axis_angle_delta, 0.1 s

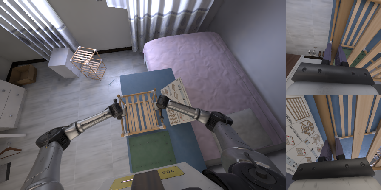R 379 -176 271, 0 -1 -100, -1 100 -1, 14. L 377 142 271, -1 1 -100, 1 -100 -1, 14. Base. Camera 215 -10 1064, 36 -6 -93, -17 -98 0

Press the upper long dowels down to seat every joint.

right position: -0.1 0.3 0.0; rotation: 0.95 -0.25 0.18 0.2; gripper: 0.0
left position: -0.3 -0.4 0.0; rotation: -0.63 -0.06 -0.77 0.4; gripper: 0.0
base: 0.0 0.0 0.0
